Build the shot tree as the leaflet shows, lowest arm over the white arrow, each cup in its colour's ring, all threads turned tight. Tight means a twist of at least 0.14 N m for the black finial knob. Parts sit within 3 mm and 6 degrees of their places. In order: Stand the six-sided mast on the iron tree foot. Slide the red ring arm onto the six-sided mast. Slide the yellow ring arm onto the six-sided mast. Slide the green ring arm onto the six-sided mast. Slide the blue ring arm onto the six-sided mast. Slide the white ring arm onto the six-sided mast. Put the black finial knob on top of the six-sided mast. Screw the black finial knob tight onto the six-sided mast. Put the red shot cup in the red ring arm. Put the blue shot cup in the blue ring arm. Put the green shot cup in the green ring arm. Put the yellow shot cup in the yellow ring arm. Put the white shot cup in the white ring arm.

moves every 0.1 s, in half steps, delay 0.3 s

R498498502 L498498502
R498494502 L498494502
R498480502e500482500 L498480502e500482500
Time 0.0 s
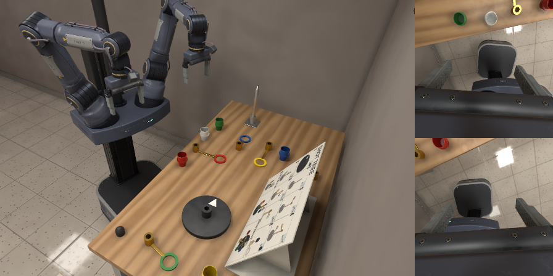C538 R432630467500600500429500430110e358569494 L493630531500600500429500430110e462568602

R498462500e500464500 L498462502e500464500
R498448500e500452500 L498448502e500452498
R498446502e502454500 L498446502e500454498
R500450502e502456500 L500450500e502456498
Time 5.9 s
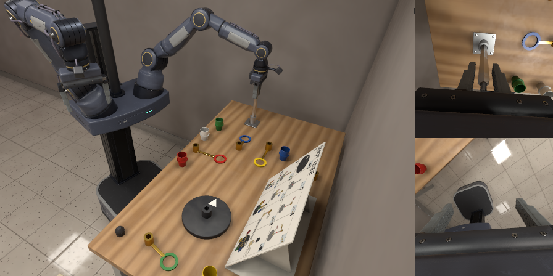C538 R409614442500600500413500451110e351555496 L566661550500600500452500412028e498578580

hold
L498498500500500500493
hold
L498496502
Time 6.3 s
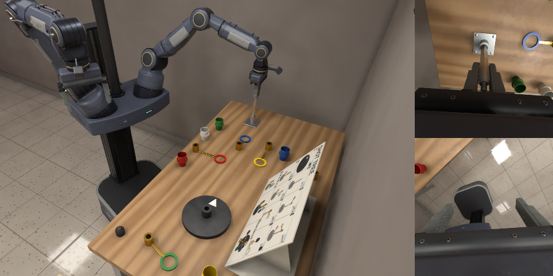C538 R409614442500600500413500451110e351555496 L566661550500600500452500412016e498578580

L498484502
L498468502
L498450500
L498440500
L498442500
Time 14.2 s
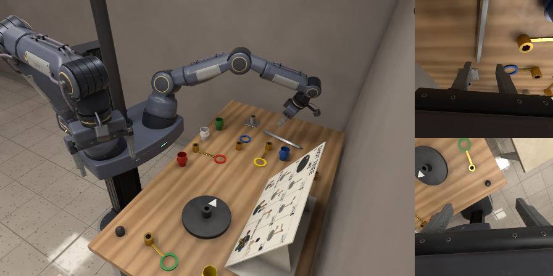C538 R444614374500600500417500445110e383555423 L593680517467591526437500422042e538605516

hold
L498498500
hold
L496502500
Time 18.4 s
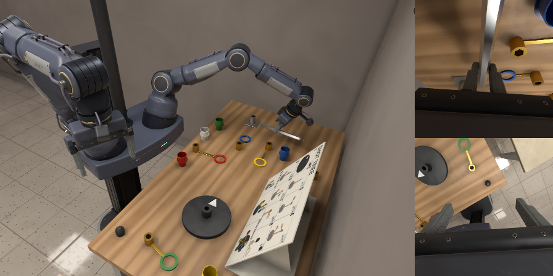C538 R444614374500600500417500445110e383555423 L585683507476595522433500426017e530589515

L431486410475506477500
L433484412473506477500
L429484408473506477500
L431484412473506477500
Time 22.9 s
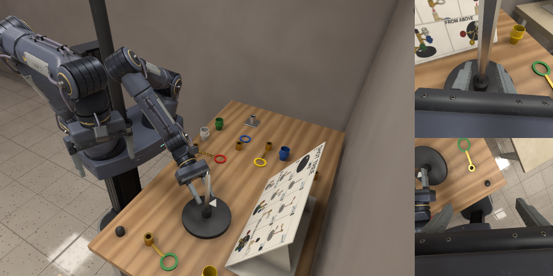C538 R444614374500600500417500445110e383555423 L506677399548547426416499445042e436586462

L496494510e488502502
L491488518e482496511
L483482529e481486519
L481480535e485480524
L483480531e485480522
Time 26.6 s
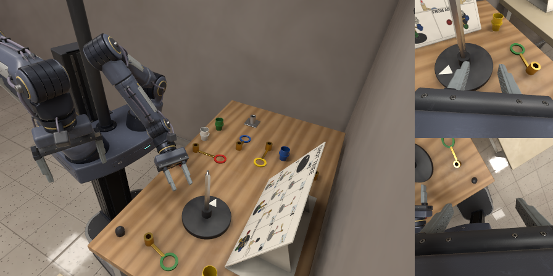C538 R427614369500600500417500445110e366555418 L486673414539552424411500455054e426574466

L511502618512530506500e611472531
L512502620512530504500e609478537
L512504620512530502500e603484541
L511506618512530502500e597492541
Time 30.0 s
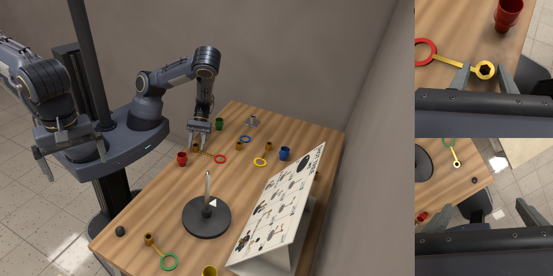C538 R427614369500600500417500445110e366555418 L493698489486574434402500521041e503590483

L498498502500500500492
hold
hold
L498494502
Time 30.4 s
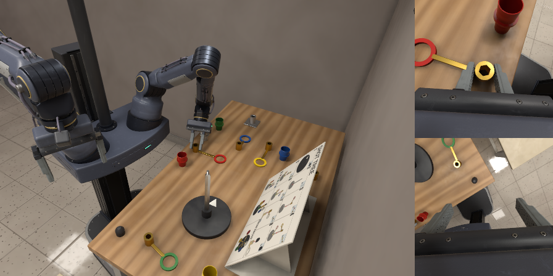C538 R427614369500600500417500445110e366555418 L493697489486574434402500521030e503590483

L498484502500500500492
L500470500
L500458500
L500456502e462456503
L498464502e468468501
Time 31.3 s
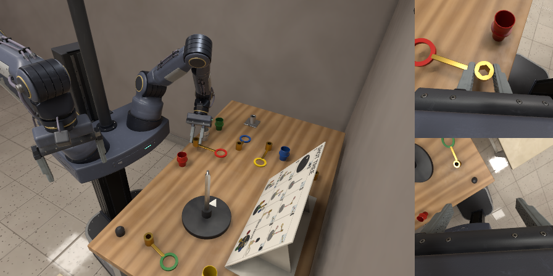C538 R427614369500600500417500445110e366555418 L493688489486574435402500521030e494579484

hold
L500492490498494498500
L503484474494488500500
L505470454488480500500
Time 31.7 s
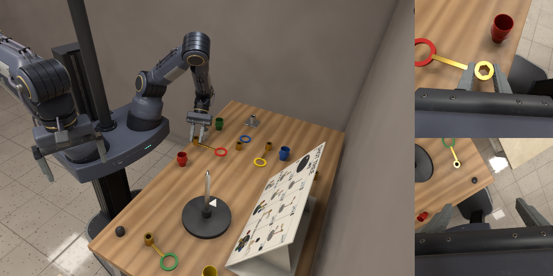C538 R427614369500600500417500445110e366555418 L493687489485574435402499521030e494579484

L508460440484474500500
L510454432482470501500e446460500
L512452426482466501500e438460498
L514450422480466499500e432458502
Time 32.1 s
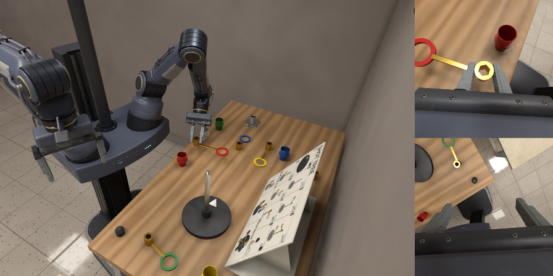C538 R427614369500600500417500445110e366555418 L494683482492571430401500511030e488573484

L512448424480466499500e428460506
L514448426482466497500e424464504
L514448426482466495500e418468500
L514450428482466495500e414476499
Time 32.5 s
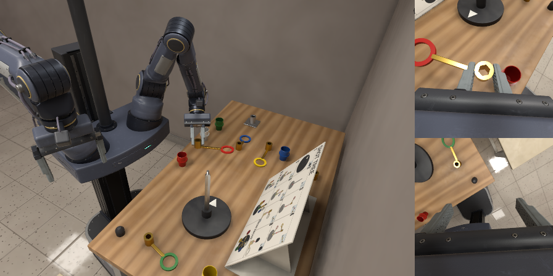C538 R427614369500600500417500445110e366555418 L497673466510561421401500488030e474565485

L514450428484464492500e404482499
L514448428490464494500e390480507
L514450430496464496500e384484513
L514452432502466500500e387490525
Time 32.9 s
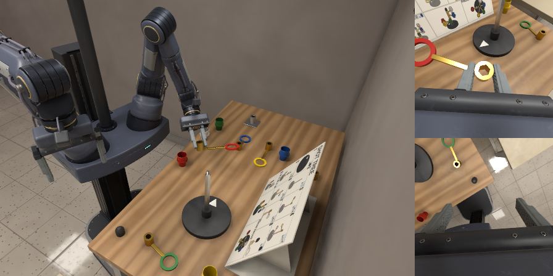C538 R427614369500600500417500445110e366555418 L500663451531551420407499464030e456560485

L512454432508464504500e393498527
L512454432510464508500e406506517
L510452428510464510500e416516500
L510452432510464510500
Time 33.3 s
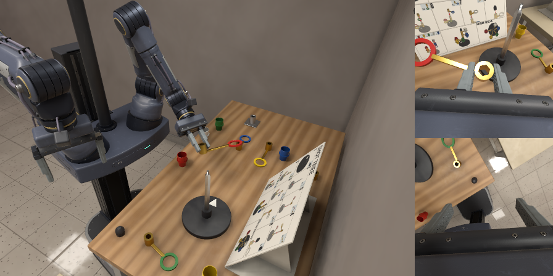C538 R427614369500600500417500445110e366555418 L504652434553550431421500439030e433557489

L508452430510464512500
L508454434510464512500
L508454432508464512500
L508456436508466512500
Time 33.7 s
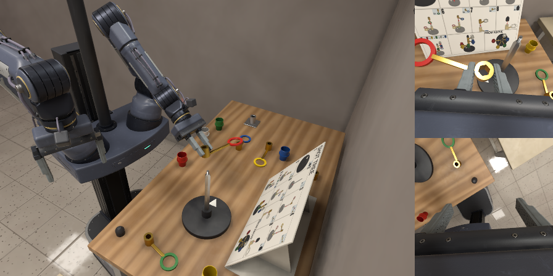C538 R427614369500600500417500445110e366555418 L506644421563558448437499422030e419561487

L508460438506466514500
L507478450504466514500
L503496462504470512500
L501512480504478508500
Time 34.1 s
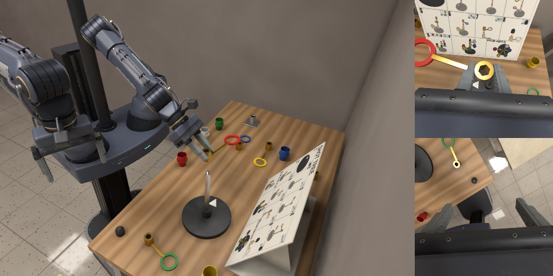C538 R427614369500600500417500445110e366555418 L508634405567568472461500408030e417569475

L500518494502484506500
L500514504
L500504504500498502500
hold
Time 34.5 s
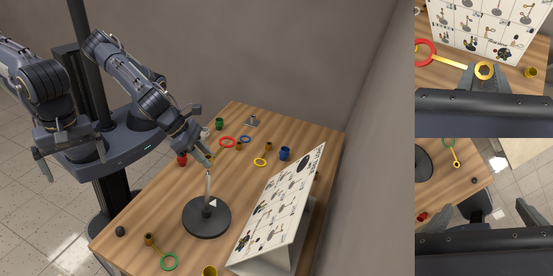C538 R427614369500600500417500445110e366555418 L508635399566573485477500403030e419576466

hold
L500506504
L500514504
L500522504
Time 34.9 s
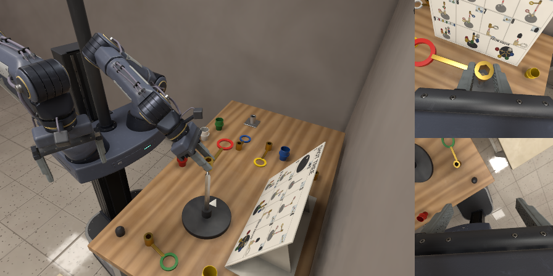C538 R427614369500600500417500445110e366555418 L508637399565574486479500402030e420577466

L500526502
L498526502
L498530504
L500542504
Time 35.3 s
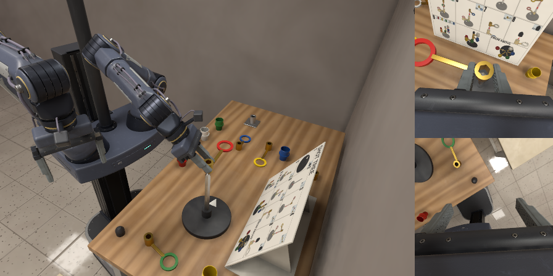C538 R427614369500600500417500445110e366555418 L508640399565574486479500402030e419578464

L500554504
L500568502
L500576504
L500578504
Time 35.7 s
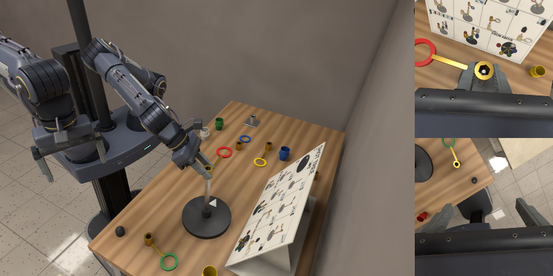C538 R427614369500600500417500445110e366555418 L508648399566574486479500402030e419581462

L500578504
L500580504
L500578502
L500574502
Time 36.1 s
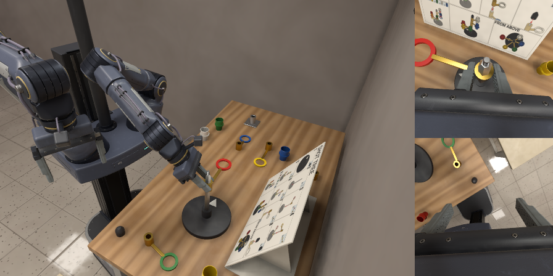C538 R427614369500600500417500445110e366555418 L508664399566574486479500402030e418589456

L500568504
L500548504
L500526504
L500510502
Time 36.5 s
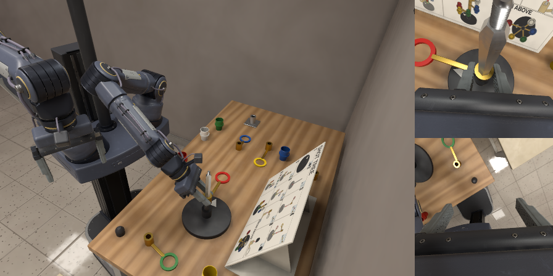C538 R427614369500600500417500445110e366555418 L508682399565574486479500402030e418598451

hold
hold
hold
L500504502500500500524
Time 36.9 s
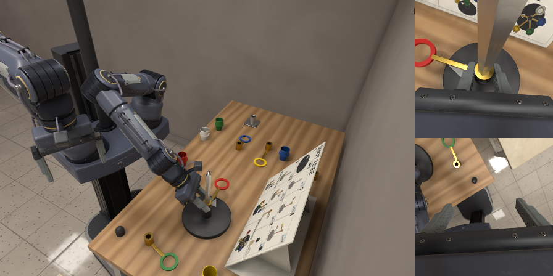C538 R427614369500600500417500445110e366555418 L508685399566574486479500402030e418600450

hold
hold
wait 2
L500498504
hold
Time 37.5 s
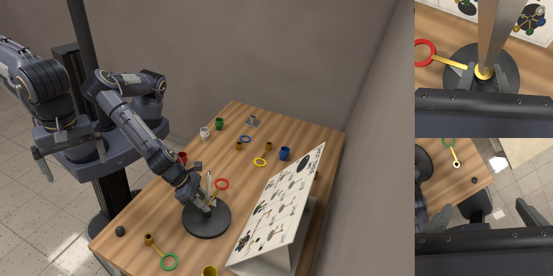C538 R427614369500600500417500445110e366555418 L508686399566574486479500402044e419600450

hold
L496494504
L488486504
L478476511
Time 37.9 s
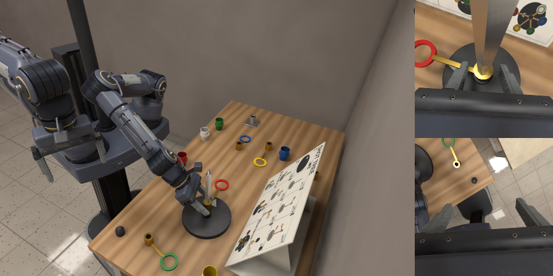C538 R427614369500600500417500445110e366555418 L508686399566574486479500402054e418600450

L469466521500498500500
L461466541500496500500
L456474563500494500500
L456484583500492500500
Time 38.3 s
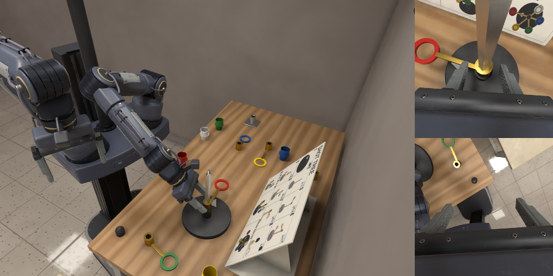C538 R427614369500600500417500445110e366555418 L503681402566574486480500402054e415597453

L461494595500490500500
L479498599500488500500
L507500592500488500500
L540498583500488500500
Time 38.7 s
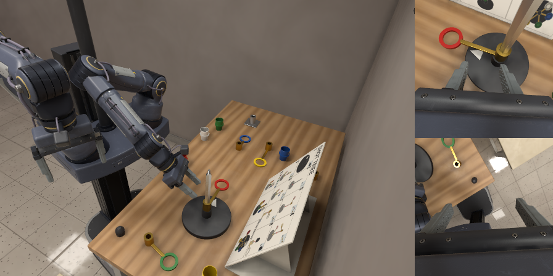C538 R427614369500600500417500445110e366555418 L495678416566574489485500401054e404591462

L568500574500488500500
L586500567500488500500
L594498565502488500500
L596498565500488500500
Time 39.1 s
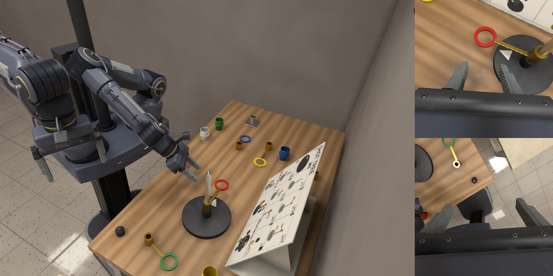C538 R427614369500600500417500445110e366555418 L502678433567574495493499400054e406587463

L596498565500488500500
L596498565500490500500
L594498563500490500500
L596500565500488500500
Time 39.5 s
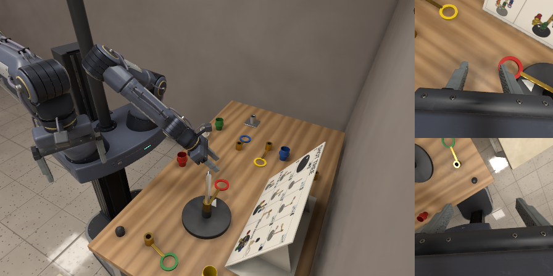C538 R427614369500600500417500445110e366555418 L521678447567574501502500400054e425583458

L594498563500488500500
L596498565500488500500
L594498565500490498500
L592502567500490498500
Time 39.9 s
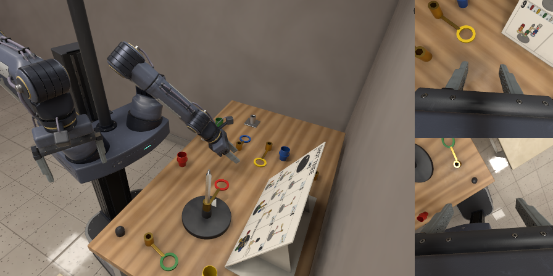C538 R427614369500600500417500445110e366555418 L541678460566575507510500400054e446580458

L586508571500490500500
L582514576500488500500
L576520582500488500500
L568524580500490500500
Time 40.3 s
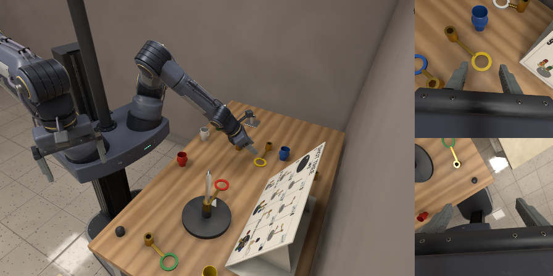C538 R427614369500600500417500445110e366555419 L560679474566574512517500401054e466580462

L562524578498490500500
L552520568498492500500
L540514551500494498500
L523508529
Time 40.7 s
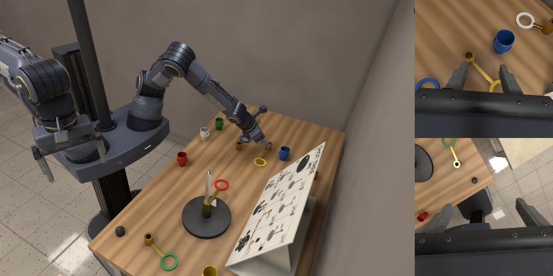C538 R427614369500600500417500445110e366555419 L575684490564575517525500403054e484583469

L508502514500498500500
hold
L498498500
hold
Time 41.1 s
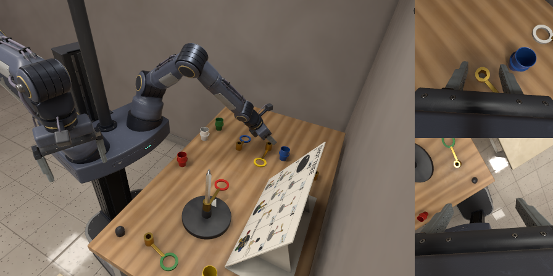C538 R427614369500600500417500445110e366555419 L581686498564574519528500404054e491585473

hold
hold
L498498500
hold
hold
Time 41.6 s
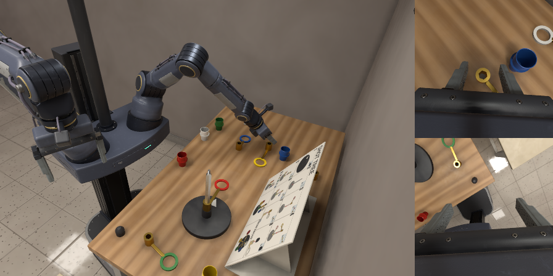C538 R427614369500600500417500445110e366555419 L581686497564574519528500404054e491585473

L498500502
hold
L498502502
L500512502
L500528502
L502542502
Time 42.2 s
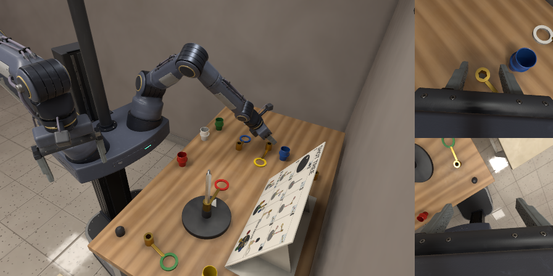C538 R427614369500600500417500445110e366555419 L580686497564574519528500404054e491585473

L500548502
L500540502
L498526500
L498512502
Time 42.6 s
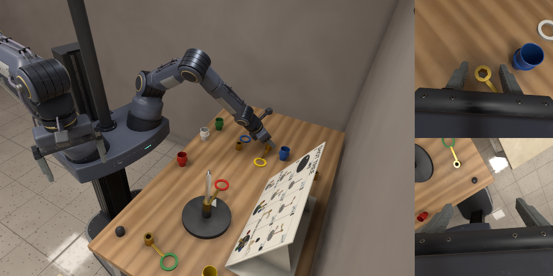C538 R427614369500600500417500445110e366555419 L581695497564574519528500404054e494591471

hold
hold
L498498500500500500492
hold
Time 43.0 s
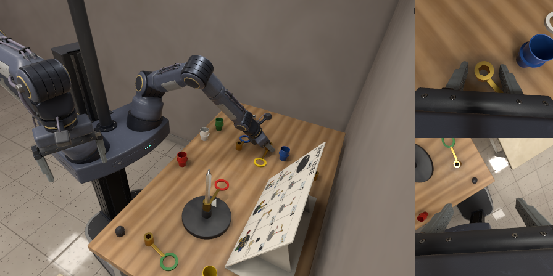C538 R427614369500600500417500445110e366555419 L581698497564574519528500404054e495594470

hold
L500498502500500500492
hold
L500498502500500500492
hold
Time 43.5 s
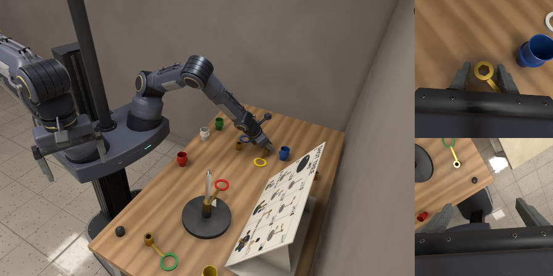C538 R427614369500600500417500445110e366555419 L581698497564574519528500404040e495594470

L498500502500500500492
hold
hold
L498498500
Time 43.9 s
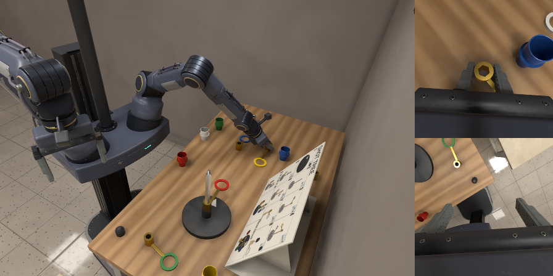C538 R427614369500600500417500445110e366555419 L581698497564575519528500404030e495594470

L498490500500500500492
L498478502
L500462502
L500452502
L498458502
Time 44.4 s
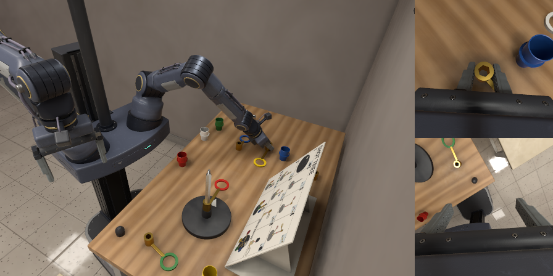C538 R427614369500600500417500445110e366555419 L581696497564574519528500404030e495593470

L498468502
L500482502
hold
hold
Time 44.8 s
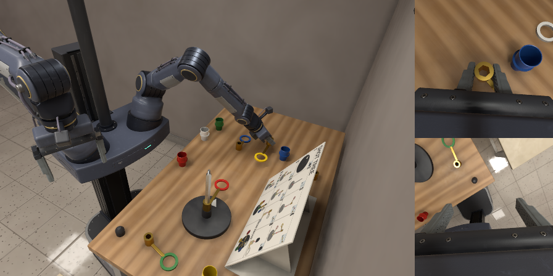C538 R427614369500600500417500445110e366555419 L581688497564575519528500404030e492587473

hold
L490494490500506500500
L481486477500514500500
L471474459498524498500
L462466447498530500500
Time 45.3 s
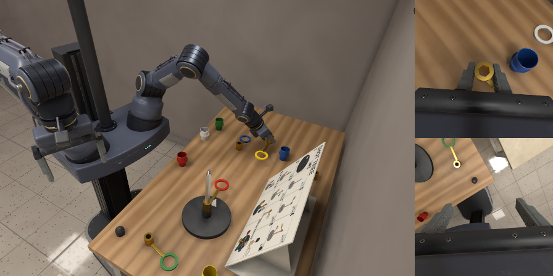C538 R427614369500600500417500445110e366555419 L581687497564574519528500404030e491586473

L454462435500536500500
L450460431500538500500
L450460429500538500500
L450460431500538500500
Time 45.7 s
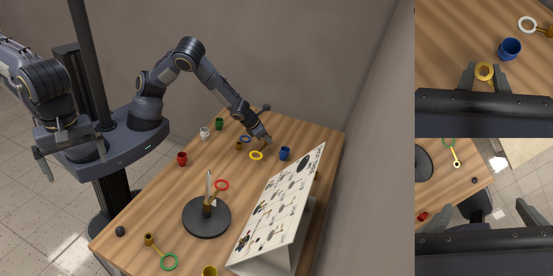C538 R427614369500600500417500445110e366555419 L575682488567574507510500401030e485577477

L448460430500540500500
L448460432500540500500
L448458430500540500500
L448460432500540502500
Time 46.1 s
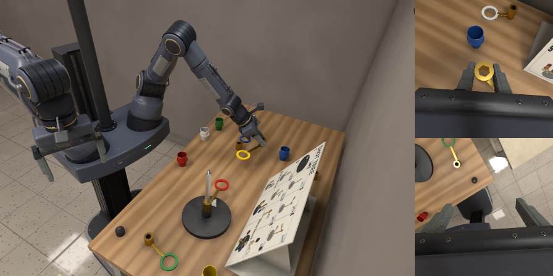C538 R427614369500600500417500445110e366555418 L565674473566574489483500401030e478567485

L448460434500538502500
L448460432498538500500
L446460432498540500500
L446460432500540500500
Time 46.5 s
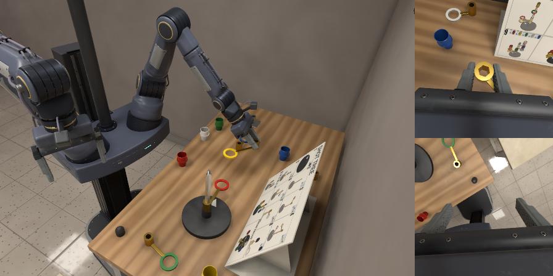C538 R427614369500600500417500445110e366555418 L554666458560574471455501411030e474560496

L446460434500538502500
L444460432500540502500
L444460434498540500500
L444458434498540500500
